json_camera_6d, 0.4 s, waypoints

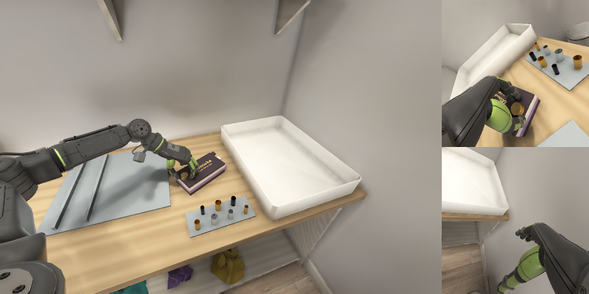R 418 163 284, 0 79 61, 39 -56 73, 96, tips 15 -12 123, 21 106 124, 4 106 125, -13 107 122, -28 104 102. L -134 103 652, 7 81 58, -99 14 -7, 33, tips 15 -23 124, 24 -71 126, 7 -71 125, -10 -40 66, -22 -39 59. Base. Camera 544, 0 -79 -61
{"right": {"position": [0.418, 0.163, 0.284], "rotation": [-0.922, -0.236, 0.307, 0.387, -0.564, 0.730], "gripper": 0.096, "thumb": [0.015, -0.012, 0.123], "index": [0.021, 0.106, 0.124], "middle": [0.004, 0.106, 0.125], "ring": [-0.013, 0.107, 0.122], "little": [-0.028, 0.104, 0.102]}, "left": {"position": [-0.134, 0.103, 0.652], "rotation": [0.137, 0.572, -0.809, -0.988, 0.136, -0.071], "gripper": 0.033, "thumb": [0.015, -0.023, 0.124], "index": [0.024, -0.071, 0.126], "middle": [0.007, -0.071, 0.125], "ring": [-0.010, -0.040, 0.066], "little": [-0.022, -0.039, 0.059]}, "base": [0.000, 0.000, 0.000]}

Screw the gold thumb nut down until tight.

{"right": {"position": [0.418, 0.163, 0.284], "rotation": [-0.922, -0.236, 0.307, 0.387, -0.563, 0.730], "gripper": 0.096, "thumb": [0.015, -0.012, 0.123], "index": [0.021, 0.106, 0.124], "middle": [0.004, 0.106, 0.125], "ring": [-0.013, 0.107, 0.122], "little": [-0.028, 0.104, 0.102]}, "left": {"position": [-0.134, 0.094, 0.645], "rotation": [0.137, 0.572, -0.809, -0.988, 0.136, -0.071], "gripper": 0.038, "thumb": [0.015, -0.020, 0.124], "index": [0.024, -0.074, 0.126], "middle": [0.007, -0.074, 0.125], "ring": [-0.010, -0.040, 0.066], "little": [-0.021, -0.039, 0.059]}, "base": [0.000, 0.000, 0.000]}
